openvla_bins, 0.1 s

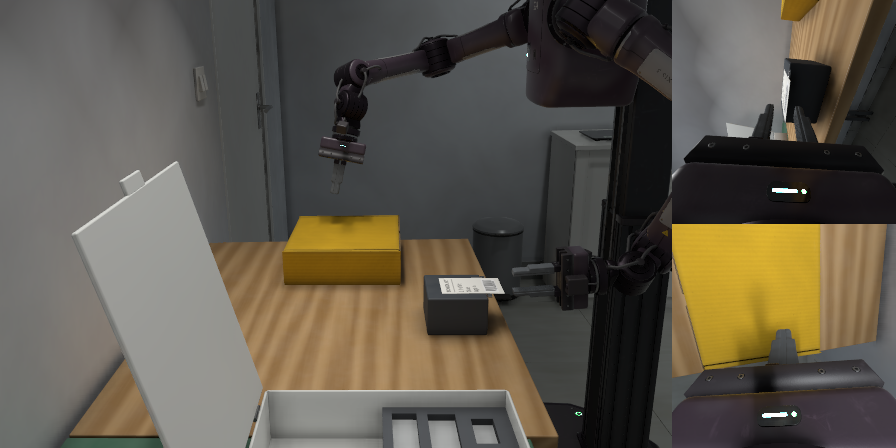R -2 -86 1596, -19 98 5, -98 -19 2, 0. L 345 109 1216, -99 8 8, 10 95 29, 29. Base. Camera 554, -3 -96 -29

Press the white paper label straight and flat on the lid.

128 128 128 128 128 128 0 127 129 128 127 128 130 67 128 128 128
